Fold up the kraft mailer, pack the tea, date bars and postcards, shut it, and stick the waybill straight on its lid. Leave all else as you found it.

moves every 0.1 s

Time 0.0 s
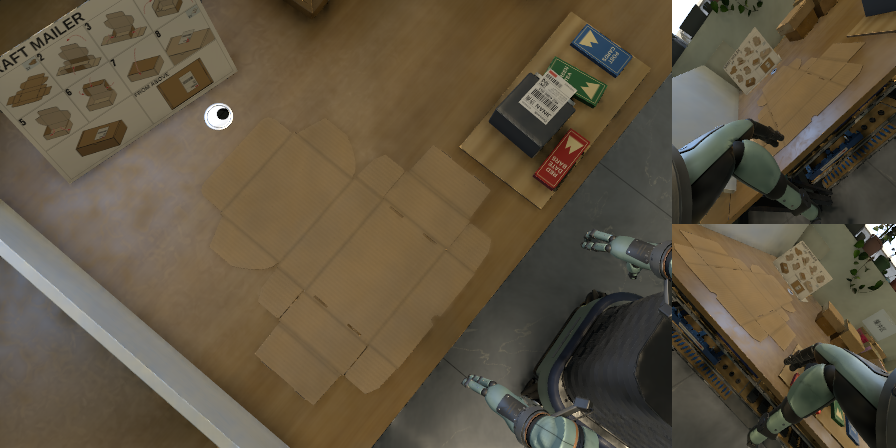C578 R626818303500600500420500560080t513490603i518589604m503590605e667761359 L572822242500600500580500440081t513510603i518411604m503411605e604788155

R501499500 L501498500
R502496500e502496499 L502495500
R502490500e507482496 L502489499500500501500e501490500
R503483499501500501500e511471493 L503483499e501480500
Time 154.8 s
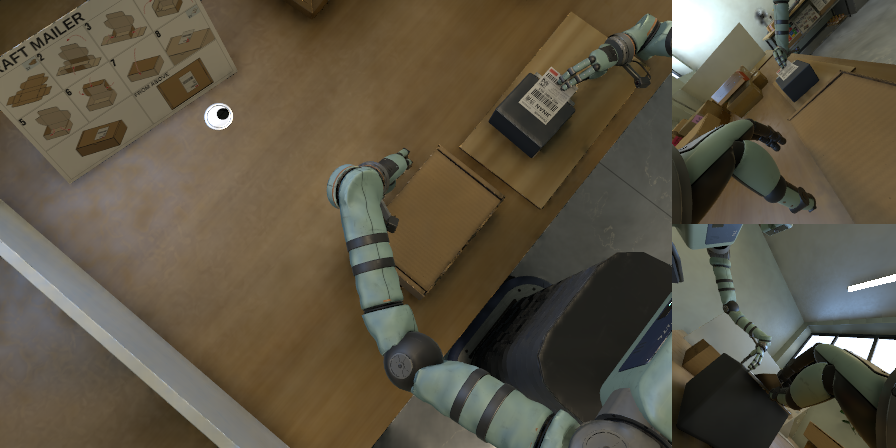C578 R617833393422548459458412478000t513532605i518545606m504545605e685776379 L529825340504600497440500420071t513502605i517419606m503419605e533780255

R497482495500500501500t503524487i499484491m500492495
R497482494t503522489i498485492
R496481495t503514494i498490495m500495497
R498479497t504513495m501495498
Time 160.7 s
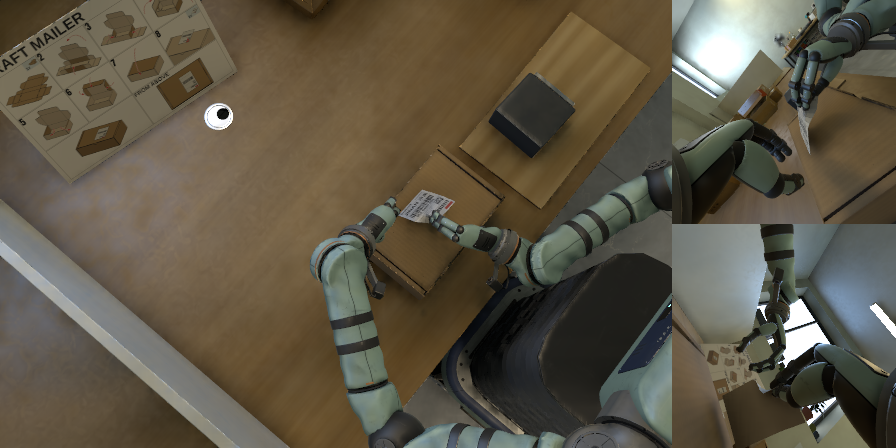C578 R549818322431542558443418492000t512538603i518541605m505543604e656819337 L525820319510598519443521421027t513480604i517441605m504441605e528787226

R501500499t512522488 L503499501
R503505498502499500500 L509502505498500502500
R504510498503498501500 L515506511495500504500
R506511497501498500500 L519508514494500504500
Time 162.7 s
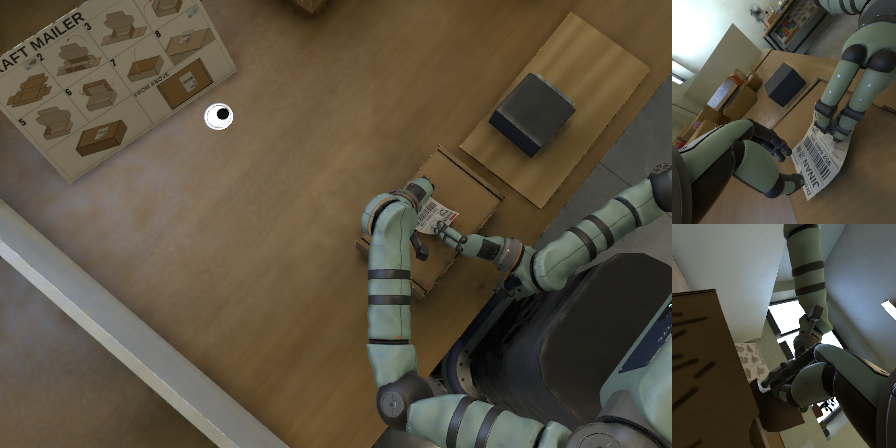C578 R552829318432548556439421492000t512538603i518541605m503542604e659820337 L540829331497600502441500419027t513480604i517441605m504441605e531787241

Rt512519491i498484492
Rt510515494i498486494m501496498
Rt510515493
R501498500500499500500 L501499500
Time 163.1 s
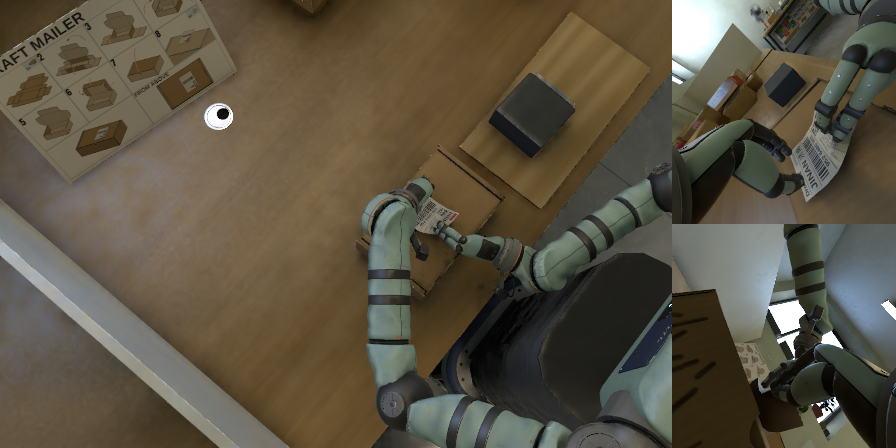C578 R552829318432548555439421492000t512537604i518541605m503542604e659820336 L540829331497600502441500419027t513480604i517441605m504441605e531787241

R502498500500498500500 L501500500
R503499501500498500500 L501501501
R502499501500498500500 L502501502
R502498501500498500500 L502501502
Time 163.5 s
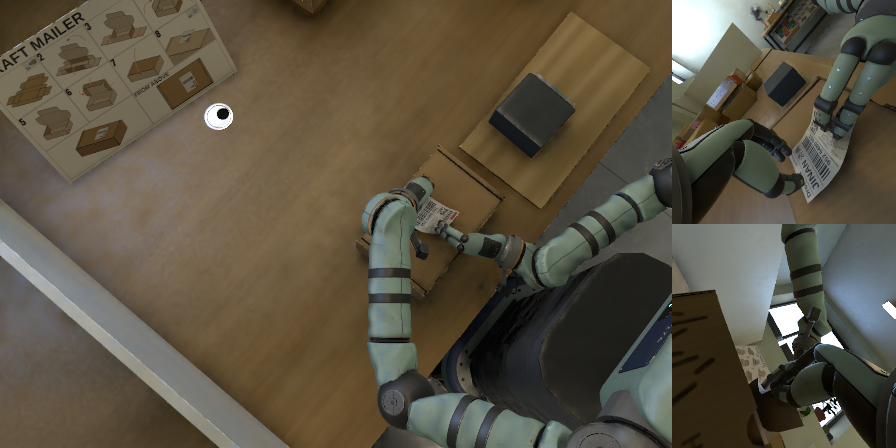C578 R553829319430548553439421490000t512536604i517541605m503542604e660819339 L540830332497600502441500419027t513480604i517441605m504441605e531787241

R502498501500498500500 L502501502
R502499500500498500500 L502503501
L501505500
L501507499
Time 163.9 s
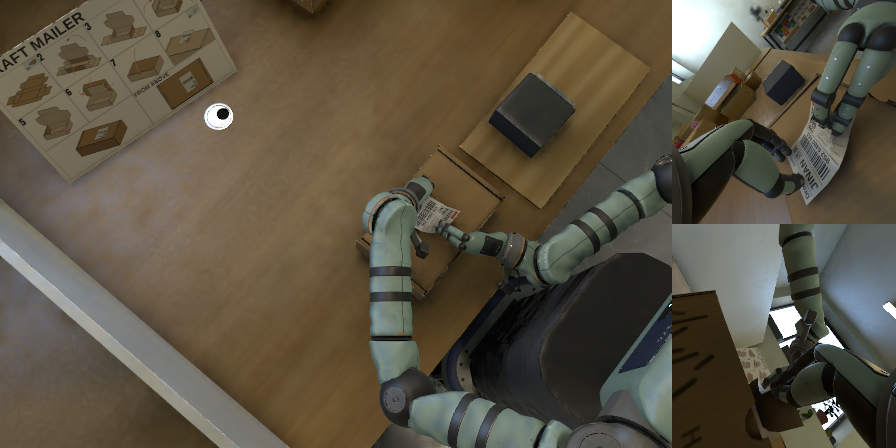C578 R553829319429548552439422489000t512536604i517541605m503542604e661819340 L540832333497600502441500419027t513480604i517441605m504441605e532788242

L501508499
L501506499
R501498500 L501503499
Li501499500
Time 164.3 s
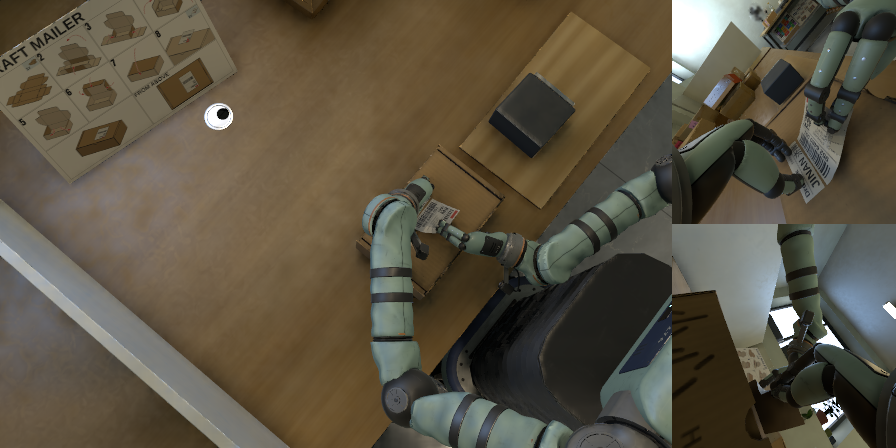C578 R553829319429548552439422489000t512536604i517540605m503542604e660819340 L541834333497600503441500419027t513481604i517442605m504441605e533789242

Rt511519491i498486493m501495497
Rt511522489i498484491m501494496
Rt510517492i498487493m500495497
Rt510517492i497486493m500493497 Lt500500501i500499501
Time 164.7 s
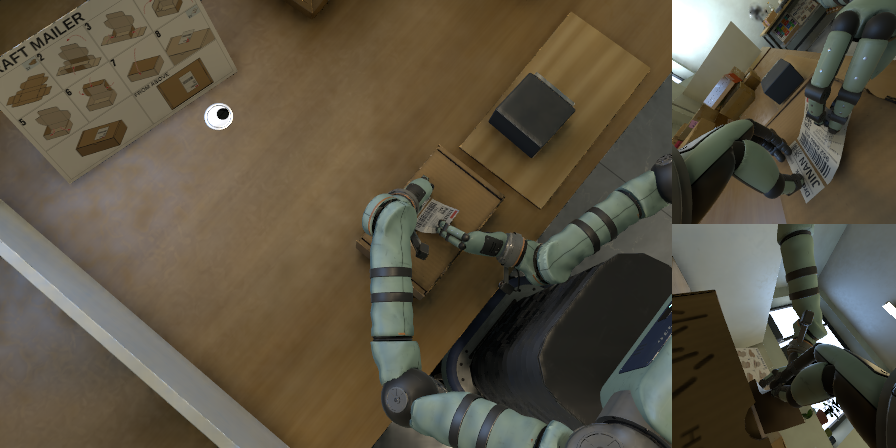C578 R553829319429548552439422489000t512537604i518540605m504542604e660819340 L541834333497600502442500419027t513481604i518441605m504441605e533789242

Rt505509497i498493497m500496498 Li500498501
Rt500499500i500499500m501500500
Rt500499500i500501500m501501500
Rt501498500m500502500
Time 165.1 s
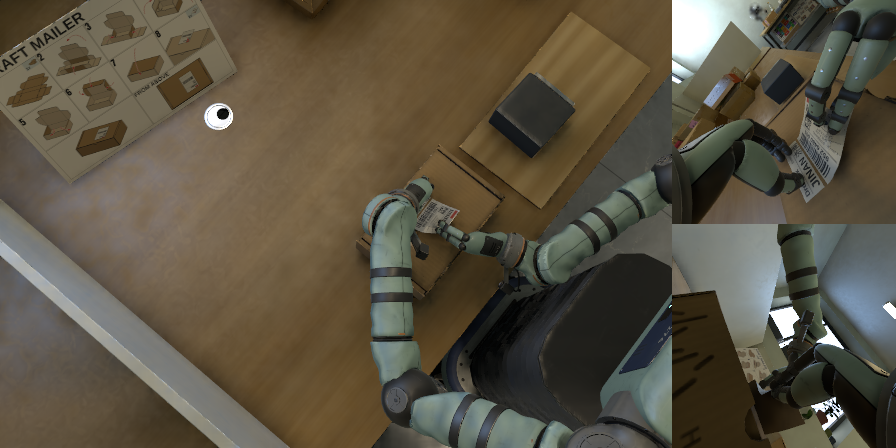C578 R553829319429548552439422489000t511535604i519541605m503543605e660819340 L541834333497600502442500419026t513480605i518441606m504441605e532789242

Rt501498500i501504501m500502500 Lt499501500
Rt501497500i500504501m500503500
Rt502490500i501514499m500509500 Li501498500
Rt502485500i500519498m500511500 Lt499502500
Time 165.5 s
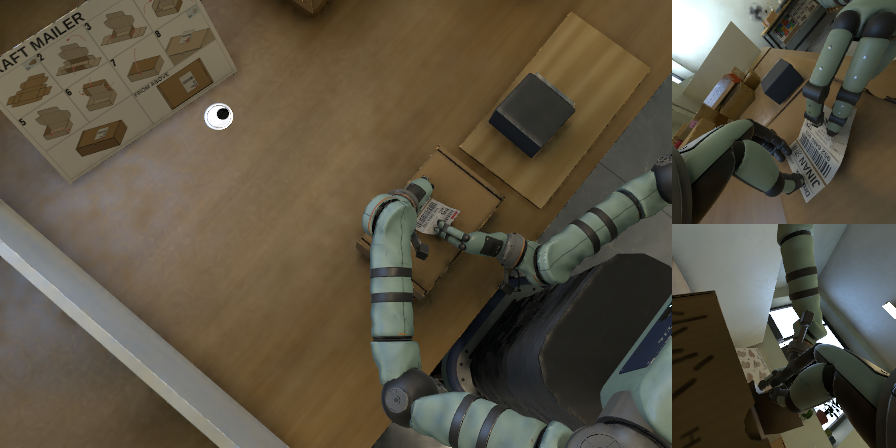C578 R553829319429548552439422489001t512532604i519544606m503547605e660819340 L541834333497600502442500419027t513480605i518441605m504441605e533789242

Rt501484500i499515498
Rt499487500i499506500
Li500498500
Rt499502500i500498501
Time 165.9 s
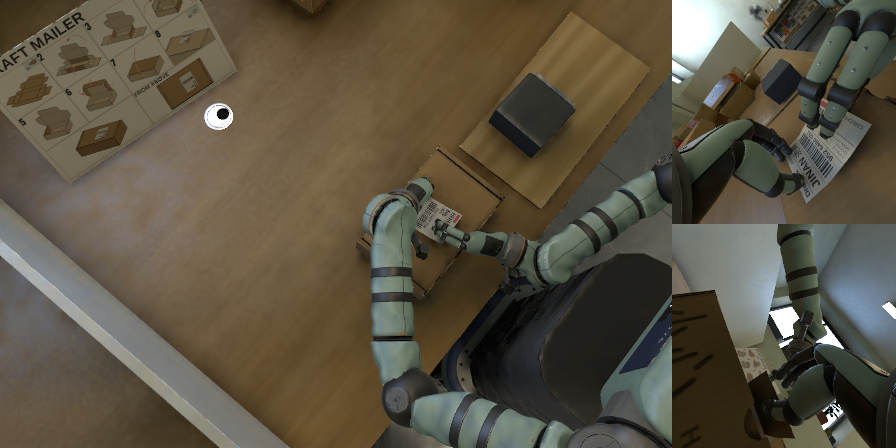C578 R553829319429548552439422489028t514516604i518557605m503556605e661819340 L541834333497600502442500419027t513480604i518441605m504441605e533789242

Rt499506501
hold
hold
Rt500502500
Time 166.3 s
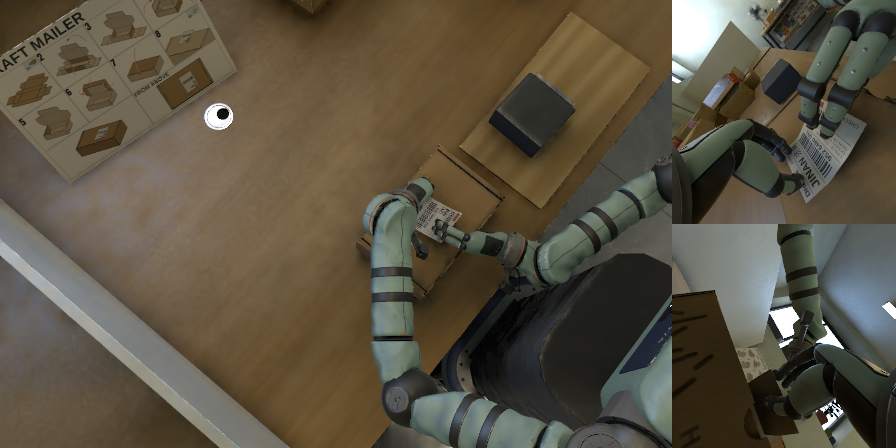C578 R553829319429548552439422489022t513522605i518556605m503556605e661819340 L541834333497600502441500419027t513480604i518440605m504441605e533789242

R503499497
R508499493
R511499491
R512499490 Li499499501
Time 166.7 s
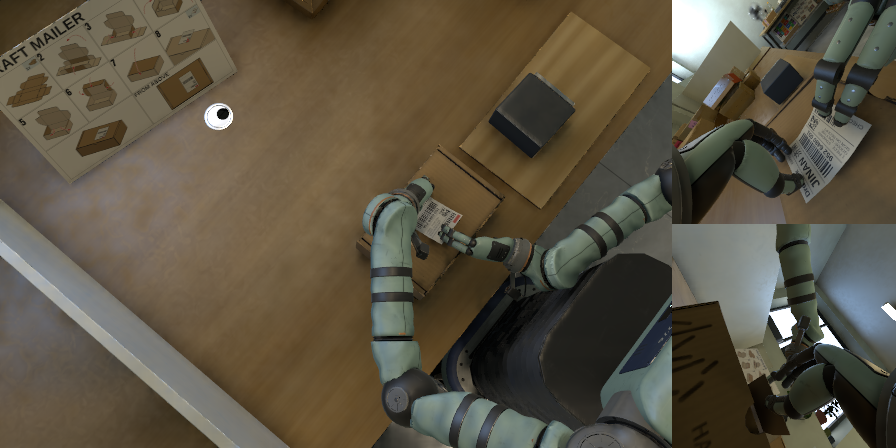C578 R557829316429548552439422489021t513522605i518556605m503556605e663820339 L541834333497600502441500419027t513480604i518440605m504441605e533789242

R514498492 Lt499502501
R517496496499498499500
R523492505497495496500
R531487516495492494500
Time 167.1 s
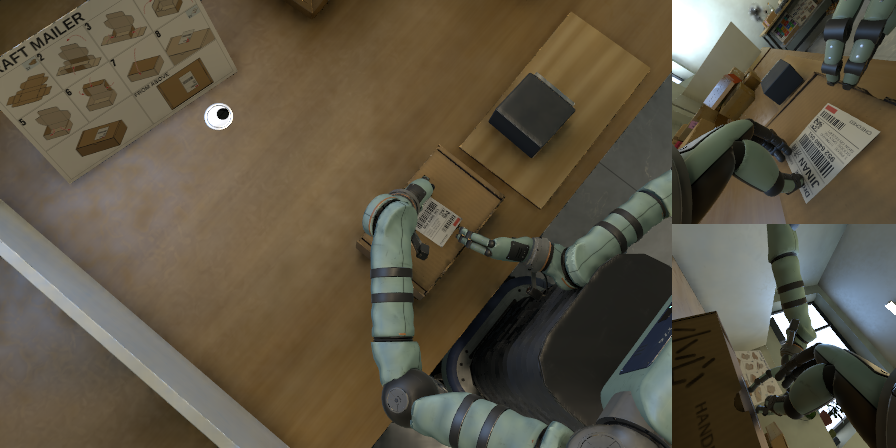C578 R564827315429551548437423488021t513522605i518556605m503556605e670819342 L541834333497600502441500419027t512480605i517441606m504441605e533789242

R535483524493490492500 L502500498i500499500
R536482528492489491500 L505495496t500503500
R533483526493490492500 L508494493
R527485520495492494500 L511499490t501500500i500501500
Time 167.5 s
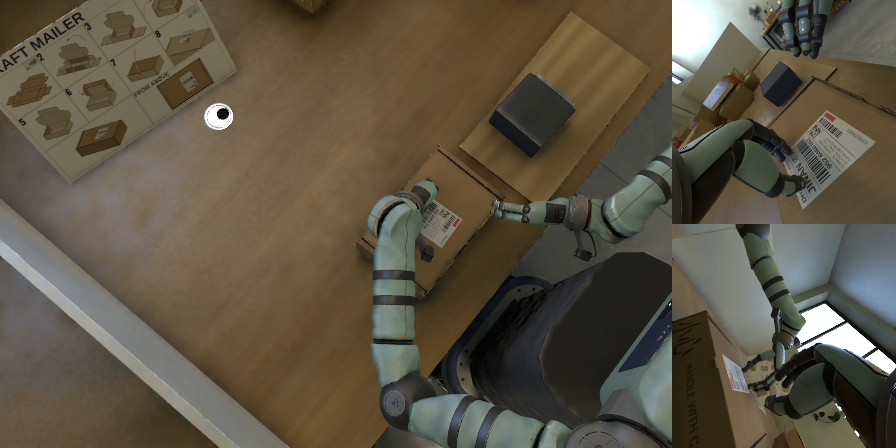C578 R581820327430566528429431485021t513522605i518556605m503556605e684802363 L543833331497600502442500419030t512483605i517440606m504441605e532789240

R518490512497494496500 L510503490t501498500
R507495505 L505504495
L502500497
L503494496t500499499
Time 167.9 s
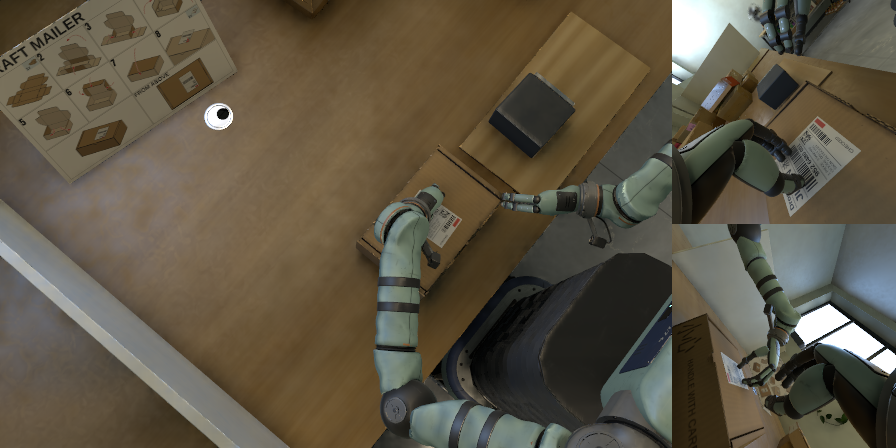C578 R584819329431568525428433484021t513522605i518556605m503556605e688794369 L546834329497600502441500419028t513481605i517441606m504441605e532790238

L506494494
L510499491
L510504492
L505505496
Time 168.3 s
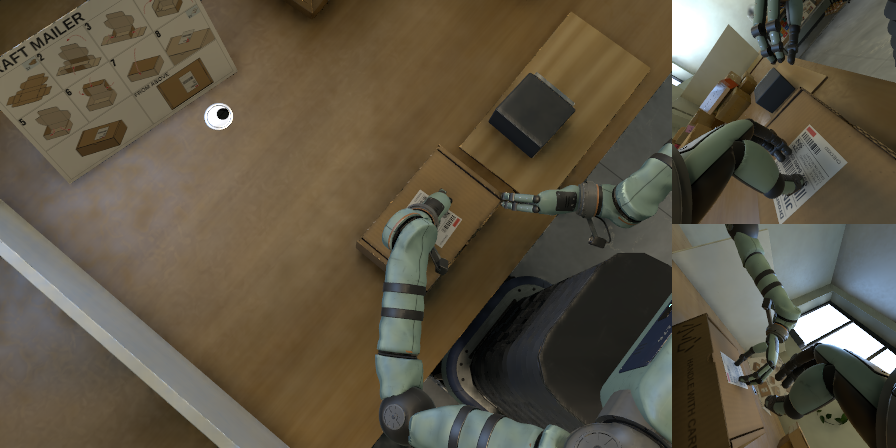C578 R584818329431568525428432484021t513522605i518556605m503556605e688794369 L549834326497600502442500419027t513481604i517441606m504441605e532791235

L503500497
L503494496
L506493494
L510499491
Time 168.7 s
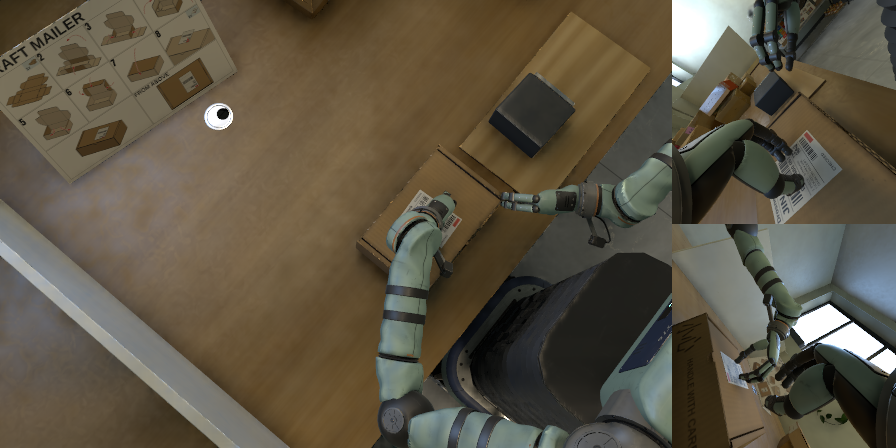C578 R584819330431568525428432484021t513522605i518556605m503556605e688794369 L551833324497600502442500419027t512481604i517441606m504441605e531791234

L509504492
L505504496
L503500497
L504493496
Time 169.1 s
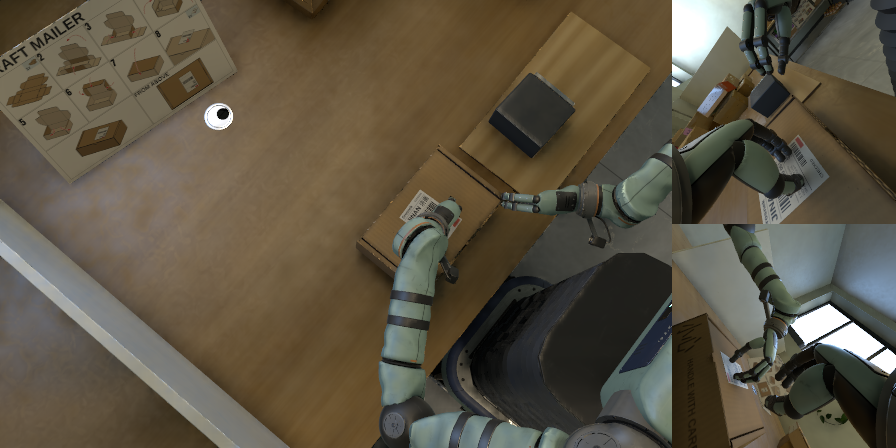C578 R584819329431568525428432484021t513522605i518556605m503556605e688794369 L553834322497600502441500419027t512481604i517441606m504441605e532792232

L506493494
L509499491
L509504492
L505505496
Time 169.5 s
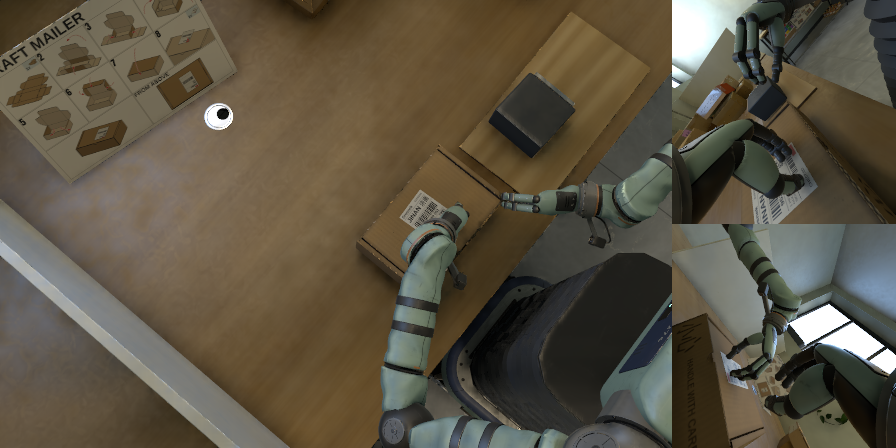C578 R584819329431568525428432484021t513522605i518556605m503556605e688794369 L556834320497600502442500419027t512481604i517441606m504441605e532793229

L502503498
L500501499
L500496499
L500485499
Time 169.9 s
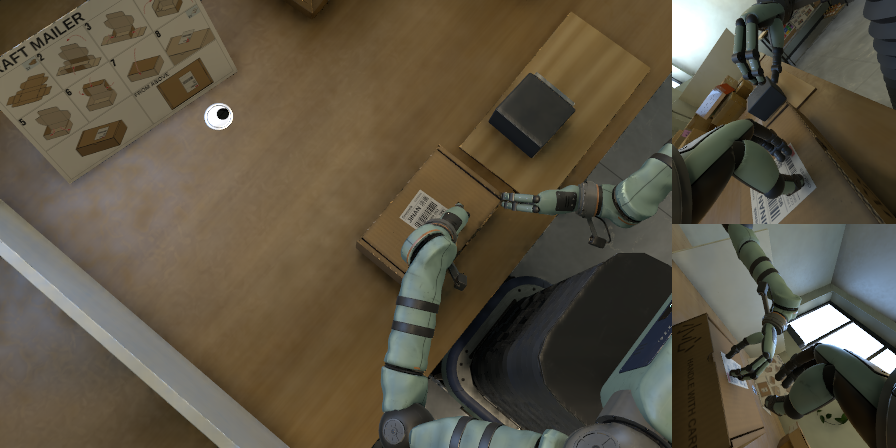C578 R584819329431568525428433484021t513522605i518556605m503556605e688794369 L557833319497600502442500419027t512481604i517441606m504441605e532793229

L499476497
L496473493
L489473485
L480475475
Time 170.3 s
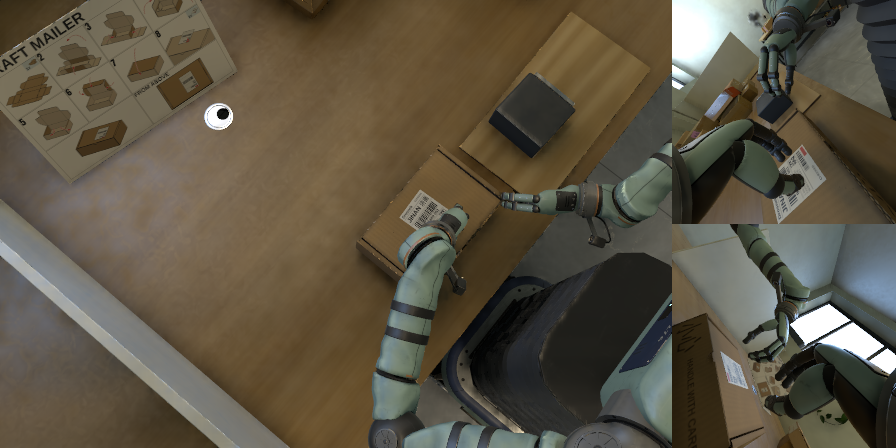C578 R584819330431568525428432484021t513522605i518556605m503556605e688794369 L553822315497600502442500419027t512481604i517441606m504441605e527786226

L474478468e490485469
L472481466e493486466
L475486469
L481490477
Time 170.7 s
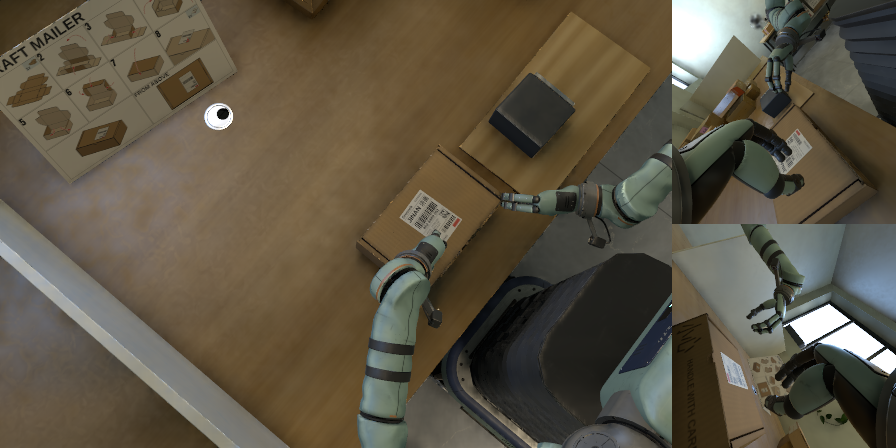C578 R584818329431568525428433484021t513522605i518556605m503556605e688794369 L542815301497600503442501419027t512481604i517441606m504441605e524780212

L488494486
L494496493
L498498497
L500499498
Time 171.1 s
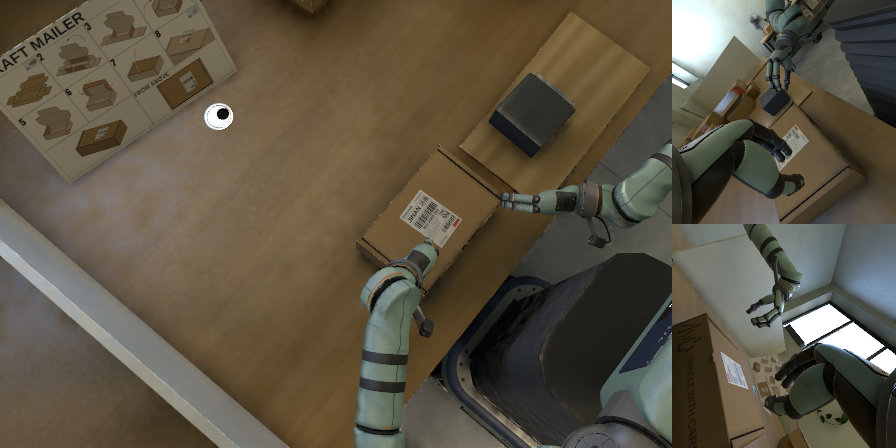C578 R584819329431568525428433484021t513522605i518556605m503556605e688794369 L539814298497600502441500419027t512481604i517441606m504441605e523778208

hold
hold
R503497503t500498500i500502500m500503500 L499496498t500502500i500498499m500498500
R504495506t500497500i500503500 L498494496t500503500i500497499m500497500
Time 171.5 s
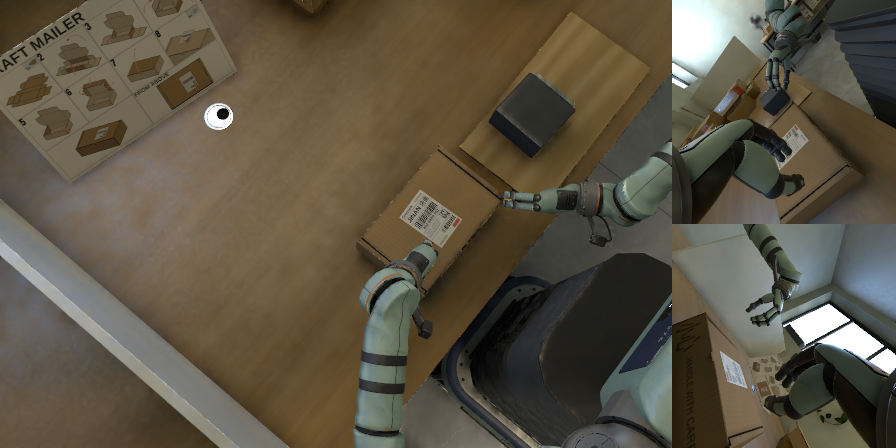C578 R584818330431568525428433484022t513522605i518557605m503556605e689793369 L539813298497600502442500419028t512481604i517441605m504440605e523777207

R504494506t500495500i500505500m500505500 L497493495t500504500i500496500m500496500
R503494506t500498500i500502500m500502500 L497493494
R503494507t500495500i500504500m500505500 L497493494t500504500i500496500m500496500
R504494507t500498500i500502500m500502500 L496493495
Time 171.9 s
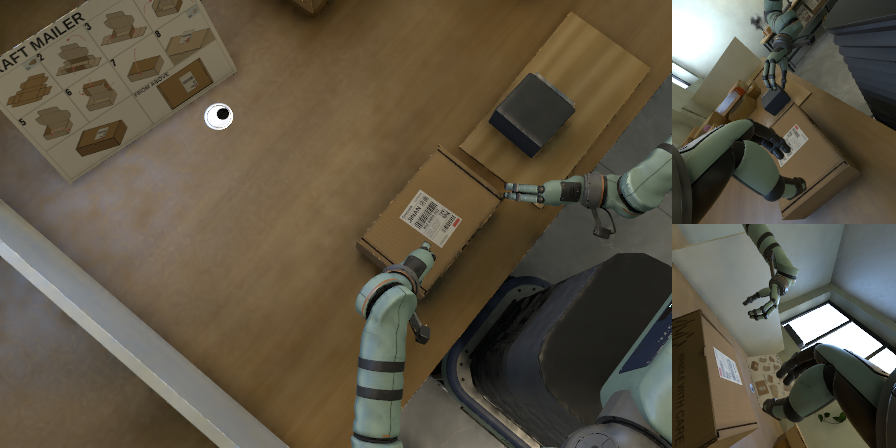C578 R585816334431568525428433484032t513517605i518561605m503562605e691789371 L537811295497600502441500419038t512486604i517436605m503435605e523775205

R504495507t500494500i500505500m500505500 L496493495t500504500i500496500m500496500
R503495507t500498500i500502500m500502500 L497493495m500498500
R503494507t500494500i500506500m500506500 L497493494t500504500i500496500m500496500
R504494506t500498500i500502500m500502500 L497493494i500498500m500498500
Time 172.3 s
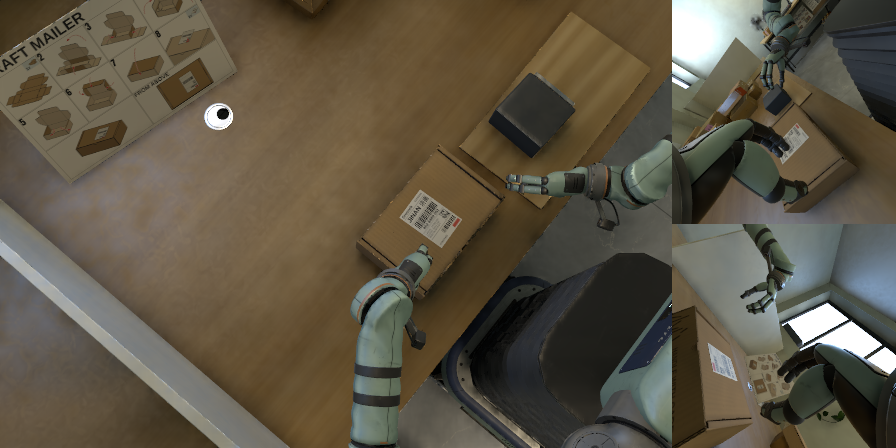C578 R587814337431568525428433484041t512513605i518566605m503567605e693785373 L535808293497600502442500419046t512490604i517432605m503431605e523773203

R504494506t500494500i500506500m500506500 L497493495t501505500i500496500m500496500
R503494507t500498500i500502500m500502500 L497493495t501502500i500498500m500498500
R503495507t500494500i500506500m500506500 L496493495t500505500i500495500m500495500
R504495507t500498500i500502500m500502500 L497493495t500502500i500498500m500498500
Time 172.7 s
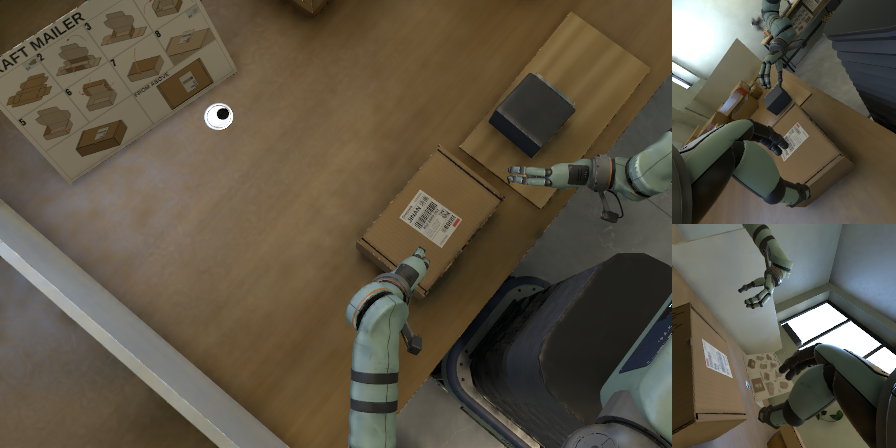C578 R588812340431568525428433484051t512508605i518571605m503571605e695781374 L533805291497600502442500419054t513494604i517427605m503427605e522771201

R504494507t500493500i500506500m500506500 L497493495t500505500i500495500m500495500
R503494506t500497500i500502500m500502500 L497494494t500502500i500498500m500498500
R503495506t500493500i500506500m500506500 L497494494t500505500i500495500m500495500
R503495505 L497494496
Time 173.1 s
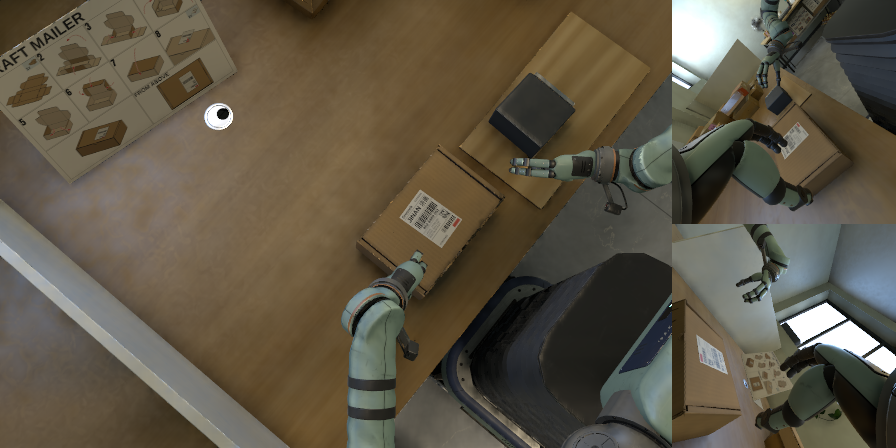C578 R589810343431568525428433484059t512503605i518575605m503575605e696777375 L532803289497600502442500419060t513497604i517424605m503424605e522769199

R503496503 L498495497
R502498502
hold
hold
R500498499
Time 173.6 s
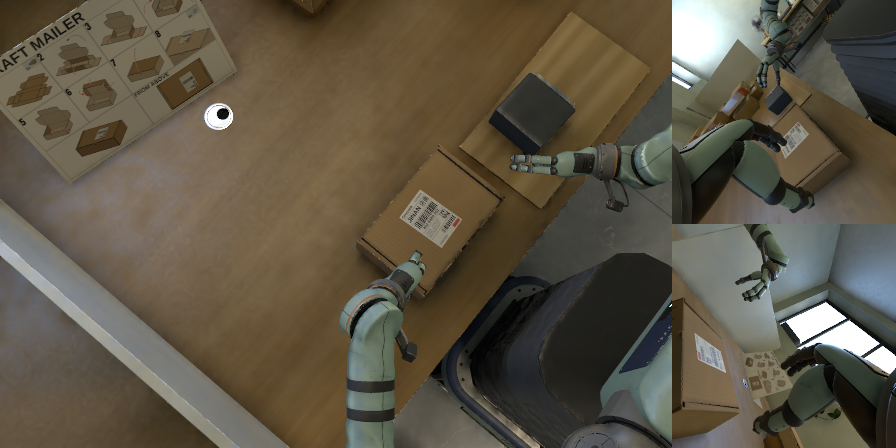C578 R590810344431568525428433484066t512500605i518578605m503578605e697776375 L531803289497600502441500419066t513500604i518422605m503421605e522768199

hold
hold
hold
hold
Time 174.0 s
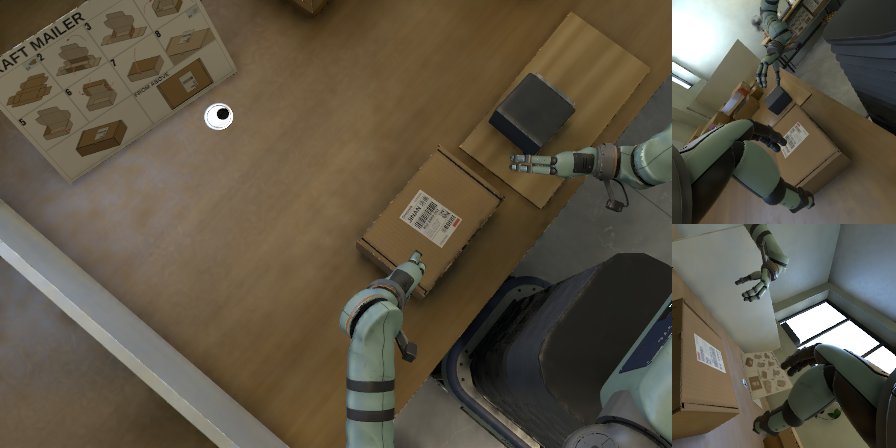C578 R589810344431568525428433484066t512500605i518578605m503578605e697776375 L531803289497600502441500419066t513500604i518422605m503421605e522768199

hold
hold
hold
hold
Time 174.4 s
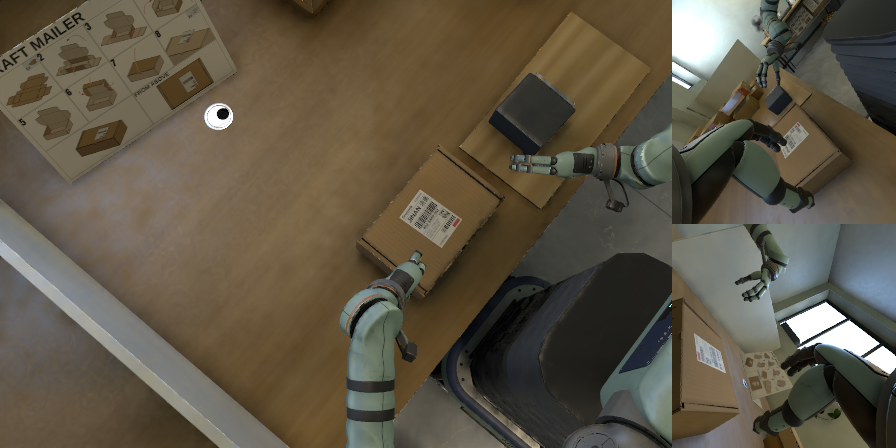C578 R589810344431568525428433484066t512500605i518578605m503578605e697776375 L531803289497600502441500419066t513500604i518422605m503421605e522768199

done
